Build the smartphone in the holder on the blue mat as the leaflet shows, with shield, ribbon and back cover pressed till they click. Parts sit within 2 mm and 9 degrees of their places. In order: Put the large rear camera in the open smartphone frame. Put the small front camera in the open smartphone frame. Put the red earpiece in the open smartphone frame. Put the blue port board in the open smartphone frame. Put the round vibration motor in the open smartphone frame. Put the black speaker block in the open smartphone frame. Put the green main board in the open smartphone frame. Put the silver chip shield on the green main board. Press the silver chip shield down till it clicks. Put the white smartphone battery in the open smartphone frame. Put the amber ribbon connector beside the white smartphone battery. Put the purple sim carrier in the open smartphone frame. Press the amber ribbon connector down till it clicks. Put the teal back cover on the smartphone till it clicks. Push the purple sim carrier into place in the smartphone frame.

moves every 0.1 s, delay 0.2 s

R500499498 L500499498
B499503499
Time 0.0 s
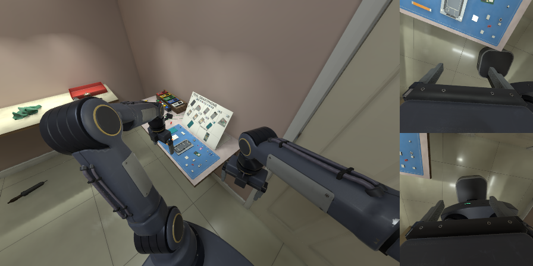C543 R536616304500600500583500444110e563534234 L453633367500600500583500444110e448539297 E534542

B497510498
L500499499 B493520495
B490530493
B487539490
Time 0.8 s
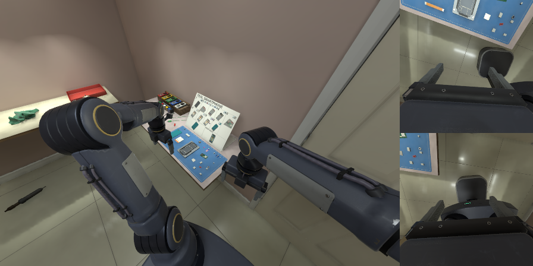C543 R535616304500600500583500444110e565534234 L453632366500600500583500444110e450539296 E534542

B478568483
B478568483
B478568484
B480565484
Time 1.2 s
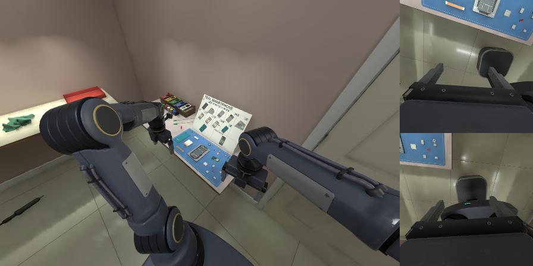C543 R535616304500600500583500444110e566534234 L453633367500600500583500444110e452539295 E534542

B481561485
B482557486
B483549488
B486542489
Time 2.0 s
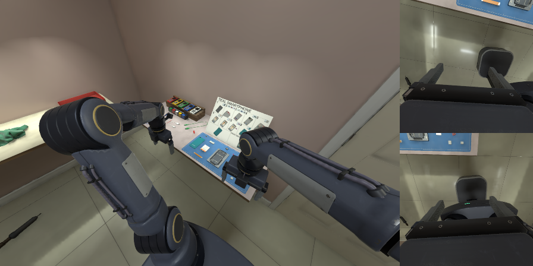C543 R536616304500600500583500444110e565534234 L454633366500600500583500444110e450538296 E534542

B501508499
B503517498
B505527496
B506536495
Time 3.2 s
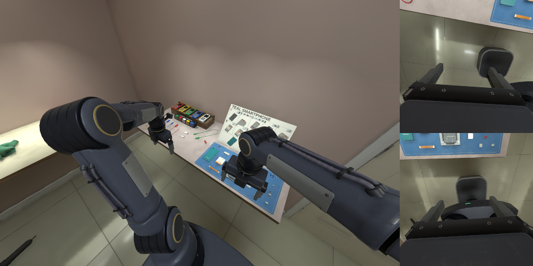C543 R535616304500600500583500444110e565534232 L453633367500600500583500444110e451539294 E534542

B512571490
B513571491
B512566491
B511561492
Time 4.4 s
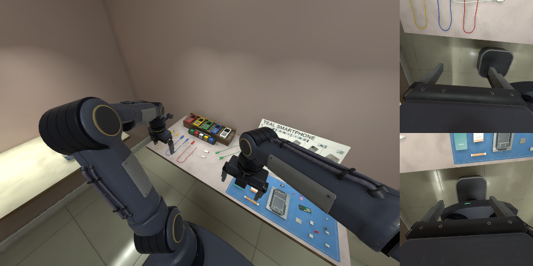C543 R536616304500600500583500444110e564534233 L454633366500600500583500444110e449538295 E534542

hold
hold
hold
hold
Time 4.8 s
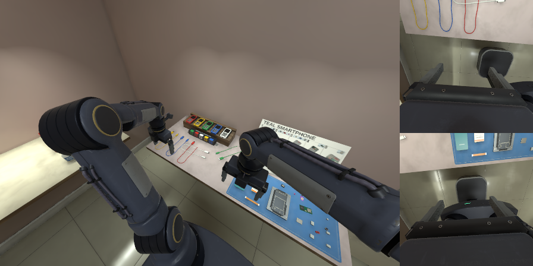C543 R536616304500600500583500444110e563534234 L453632366500600500583500444110e448538297 E534542

hold
hold
E495501
E476503
E445507
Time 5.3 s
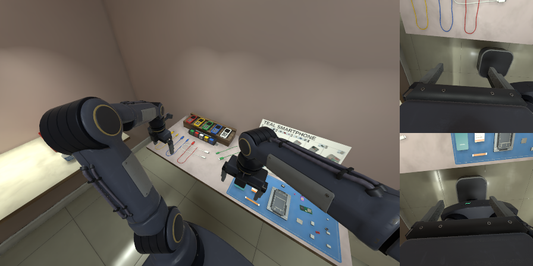C543 R535616304500600500583500444110e563534235 L453633367500600500583500444110e448539297 E534542

E410512
E380517
E362519
E357520
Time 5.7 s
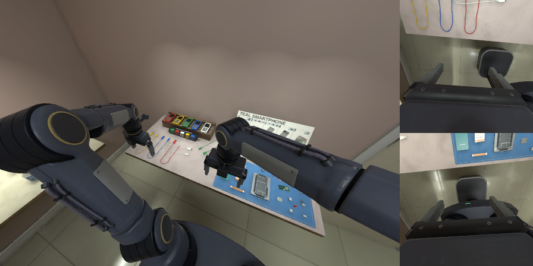C545 R517615311500600500594500465110e559533249 L422632352500600500594500465110e434538283 E520544

E366519
E390515
E425510
hold
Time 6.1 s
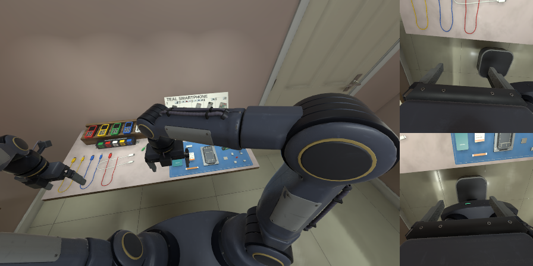C549 R469614307500600500598500521110e539532279 L367630291500600500598500521110e414536239 E488548

hold
hold
hold
hold
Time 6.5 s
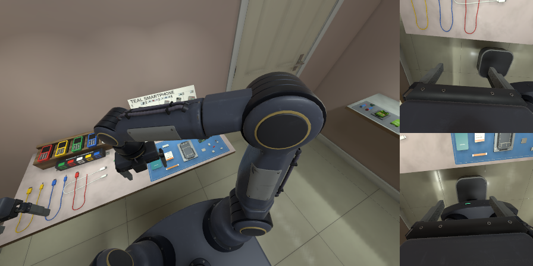C551 R455613300500600500592500540110e528531286 L358630264500600500592500540110e414536223 E476550

hold
R503500501500498500500
R510506510500487500500
R519512521500475500500
R528518532500467500500
R532521537500464500500
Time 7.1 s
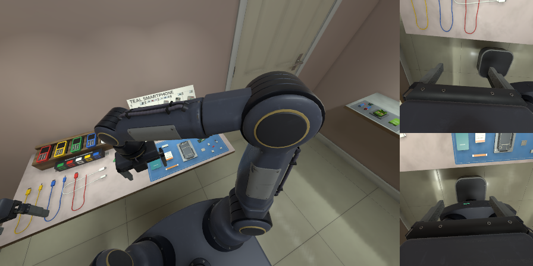C551 R456614301501600500589500546110e529531287 L358630264500600500592500540110e414536222 E476550

R535524541500463500500
R536525542500463500460
R536525541500464500460
R536525541501464500460
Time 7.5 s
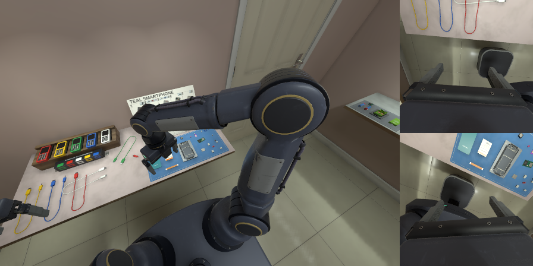C551 R468623316501600500556500583110e535532293 L358630264500600500592500540110e414536222 E476550

R536525540501465500500
R536526542501465500460
R536527541500465500460
R536527542500465500460
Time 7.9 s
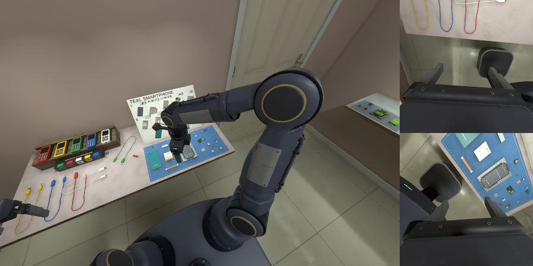C551 R482633333500600500508500600080e540534299 L358630264500600500592500540110e414536222 E476550

R535527541501466500463
R535528541501466500500
R535528541501466500500
R535528540500466500500
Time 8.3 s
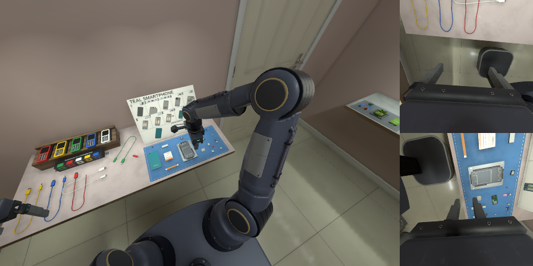C551 R497645350500600500461500592022e543539308 L358630264500600500592500540110e414536222 E476550

R534529539500466500500
R533530539501466500500
R532531538501466501500
R530530535500468501500
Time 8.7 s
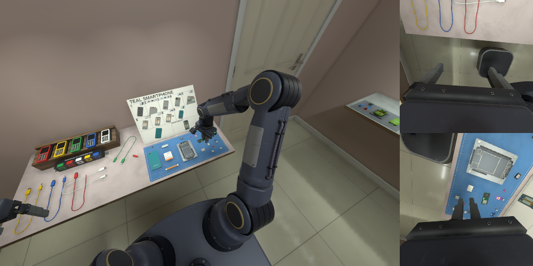C551 R511657367500600499423501563014e546547321 L358630264500600500592500540110e414536222 E476550

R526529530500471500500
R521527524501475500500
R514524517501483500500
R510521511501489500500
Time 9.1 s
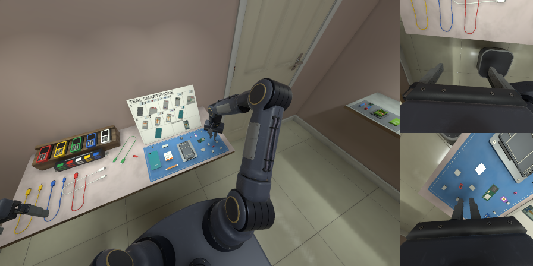C551 R523670382500600499403500522014e552559332 L358630264500600500592500540110e414536222 E476550

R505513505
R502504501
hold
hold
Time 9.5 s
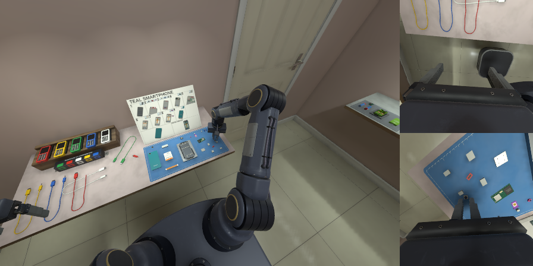C551 R527679387500600500400500505014e555566337 L358630263500600500592500540110e414536222 E476550

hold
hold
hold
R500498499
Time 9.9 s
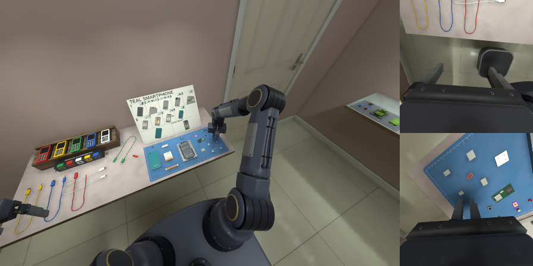C551 R528679388500600500400500505014e555566337 L358630264500600500592500540110e414536222 E476550

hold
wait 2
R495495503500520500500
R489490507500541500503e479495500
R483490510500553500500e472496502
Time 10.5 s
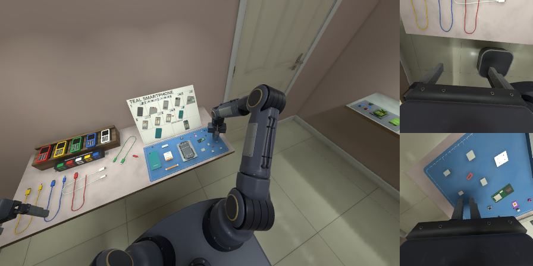C551 R527678387500600500400500505014e555566337 L358630264500600500592500540110e414536222 E476550

R482494511500554500500e472500504
R481498512500555500500
R481501512500556500500
R483506511500552500500
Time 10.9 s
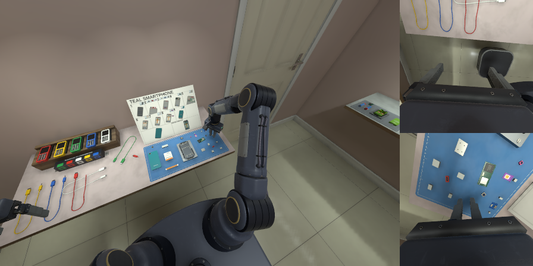C551 R522675391500600500424500565017e545564338 L358630264500600500592500540110e414536222 E476550

R486510509500547500500
R492508505500529500500
R497502501500511500500
R500499500
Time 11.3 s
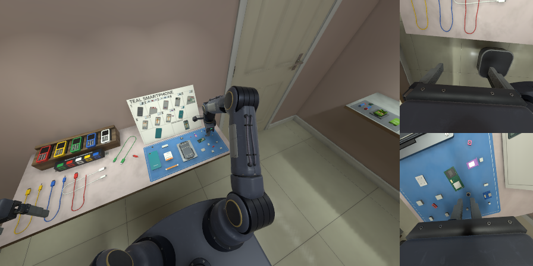C551 R515678396500600500488500599017e535568340 L358630263500600500592500540110e414536222 E476550

hold
R501501499
R501505499500499500500
R501509499
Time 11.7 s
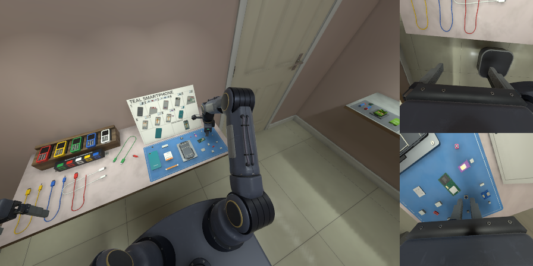C551 R514678397500600500498500600017e533568341 L358630263500600500592500540110e414536222 E476550

R501509499500499500500
R501507499
R501505499
R501504500
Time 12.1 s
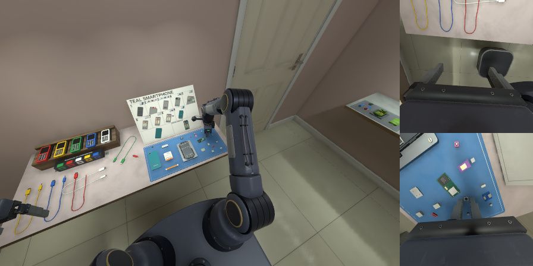C551 R514681397500600500497500600017e533570342 L358630263500600500592500540110e414536222 E476550

R501502500
hold
hold
R500500500
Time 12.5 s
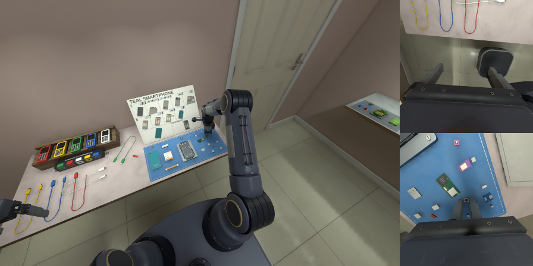C551 R514683397500600500497500600017e533571343 L358630264500600500592500540110e414536222 E476550

R500498500
R500497500
hold
hold
R501500499500500500492
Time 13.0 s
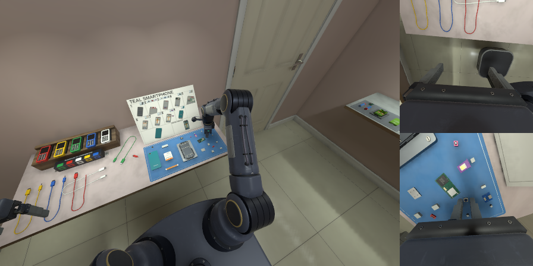C551 R514682397500600500497500600017e533571342 L358630264500600500592500540110e414536222 E476550

R501500499
hold
hold
R500499499501500500497
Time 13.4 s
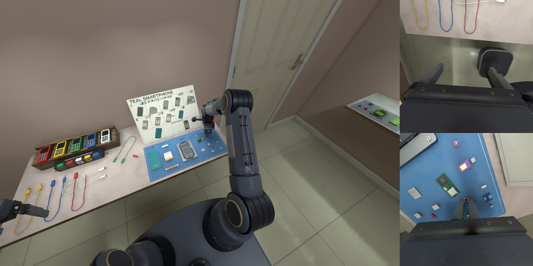C551 R514682397500600500497500600010e533571342 L358630263500600500592500540110e414536222 E476550

hold
hold
hold
R501493500
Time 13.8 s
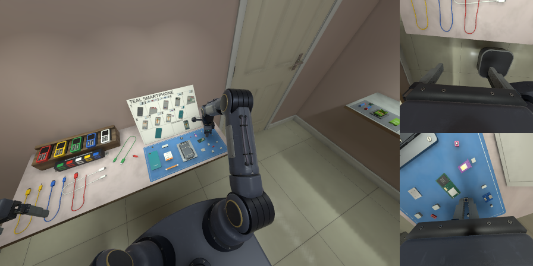C551 R514682397500600500497500600009e533570342 L358630263500600500592500540110e414536222 E476550

R499488499499502500500
R488484493498512501500
R476485486497523501500
R463487480496532500500
R456492476495535500500
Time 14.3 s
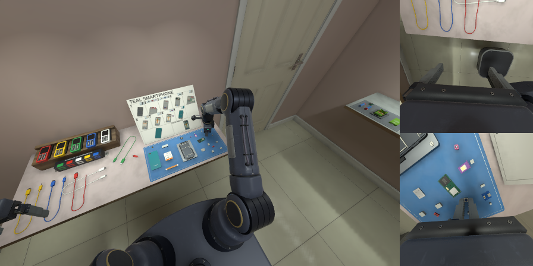C551 R512679396500600499503501600009e532568341 L358630263500600500592500540110e414536222 E476550

R453496474494536499500
R453498474494536499500
R452500474494537498500e462502488
R455502475494536497500
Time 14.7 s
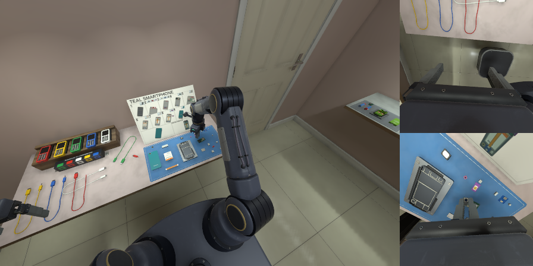C551 R495675387498600493548507587009e521565337 L358630263500600500592500540110e414536222 E476550

R460505478495532497500
R470507484496526498500
R483505490497515499500
R495502496499506500500
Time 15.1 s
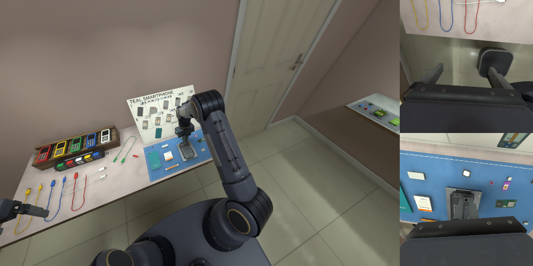C551 R476676377497599486585510552009e506567332 L358630264500600500592500540110e415536222 E476550

hold
R501499500
R501499500
R502501500
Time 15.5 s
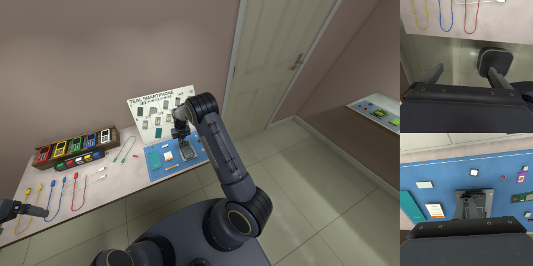C551 R472678375496599485591510540009e503568332 L358630263500600500592500540110e414536222 E476550

R502504500501500499500
R502504500
R501503500500500500500
hold
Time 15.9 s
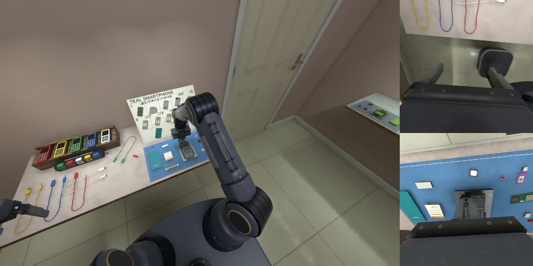C551 R472678375496599485591510540009e503569332 L358630263500600500592500540110e414536222 E476550

hold
R501499501
R502499502
R502500501503500501500
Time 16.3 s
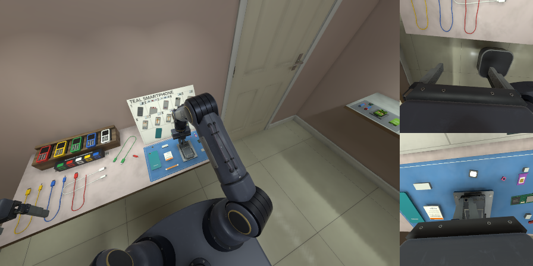C551 R472679375496599485591510540009e502569332 L358630263500600500592500540110e414536222 E476550

R501500500506501503500
R501501500508501504500
R501501499508500503500
R501501499505500502500
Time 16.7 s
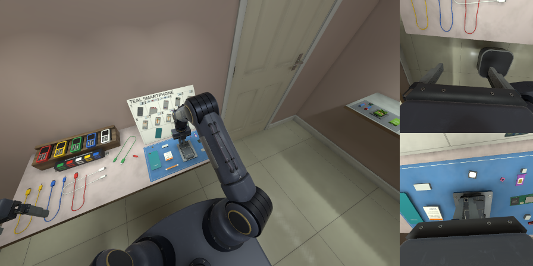C551 R472679376494599489591510540009e503568331 L358630264500600500592500540110e414536222 E476550

hold
hold
R501500500500500500505
hold
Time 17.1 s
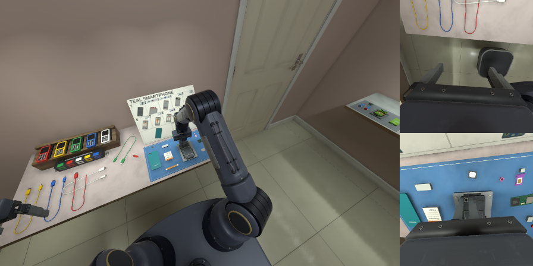C551 R472680376491600496591510540009e504565330 L358630264500600500592500540110e414536222 E476550

hold
hold
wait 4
R501496499
R502491501500501500500
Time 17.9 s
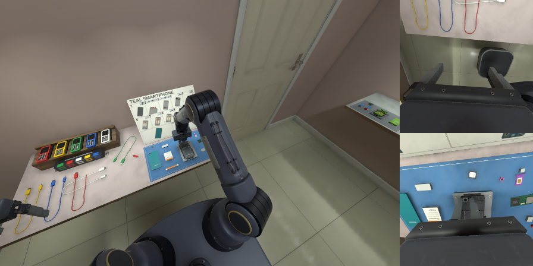C551 R472680376491600496591509540014e504565330 L358630264500600500592500540110e414536222 E476550

R509487510500509498500
R517488520500517497500
R524493529501523496500
R527500532501524495500
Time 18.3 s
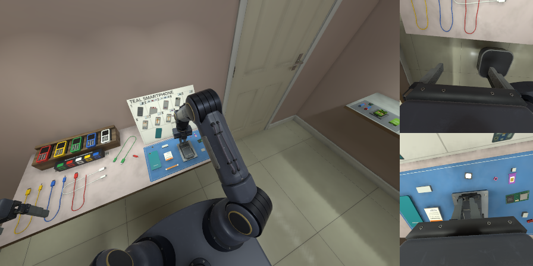C551 R474676379493600497594508533014e504564329 L358630264500600500592500540110e414536222 E476550

R525508529501522495500
R519512522501517496500
R511509512501509498500
hold
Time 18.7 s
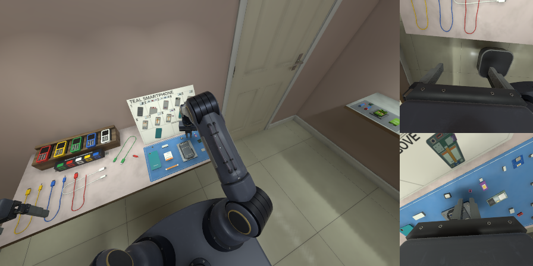C551 R484677390499600499600501501014e504568332 L358630263500600500592500540110e414536222 E476550

hold
hold
R500504499
R500509499
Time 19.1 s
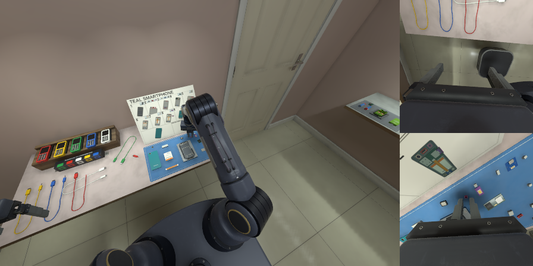C551 R486679393500600500600500496014e503571334 L358630263500600500592500540110e414536222 E476550

R501509499
R501505499
R501502499
hold
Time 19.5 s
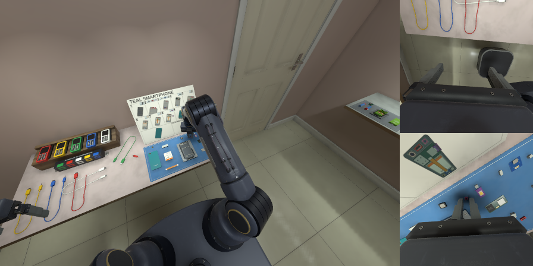C551 R486682392500600500600500497014e503573334 L358630263500600500592500540110e414536222 E476550

hold
R501499500500500500493
hold
hold
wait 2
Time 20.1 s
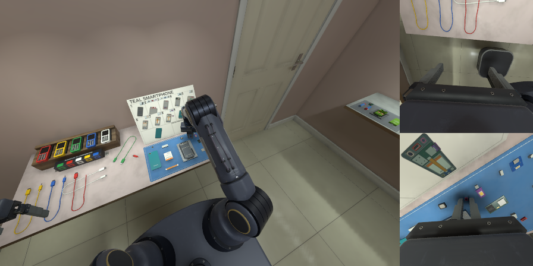C551 R485682392500600500600500497014e502573335 L358630263500600500592500540110e414536222 E476550

hold
R501499499500500500497
hold
hold
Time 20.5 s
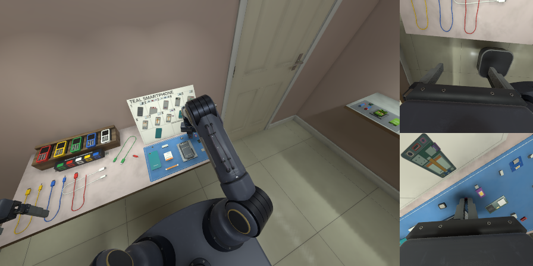C551 R485682392500600500600500497006e502573335 L358630263500600500592500540110e414536222 E476550

R501500499500500500507
hold
hold
hold
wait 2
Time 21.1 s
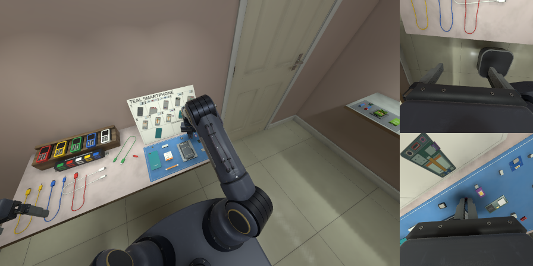C551 R486682392500600500600500497006e502573335 L358630263500600500592500540110e414536222 E476550

hold
R501495499
R501488497500498500500
R496482488497488496500
R491481476494476492500
R487492468491469489500
R488503468491470490500
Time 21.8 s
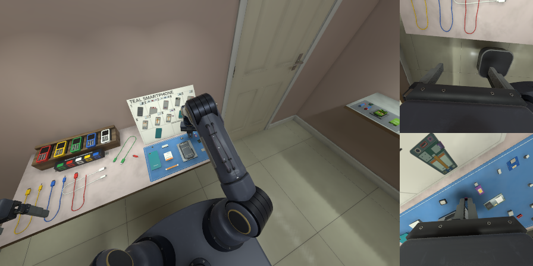C551 R485678390502600499600498503006e502570333 L358630263500600500592500540110e414536222 E476550

R492506480493482494500
R497502491497493498500
R501500499500499500500
hold
